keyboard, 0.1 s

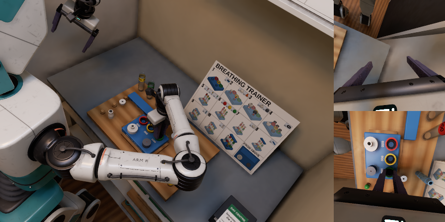R 99 914 590, 0 100 0, 78 0 63, 25. L -301 722 894, -43 89 15, -86 -45 22, 128. Base. Camera 993, 11 78 61, 99 -14 0

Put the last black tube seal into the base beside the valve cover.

R> z14
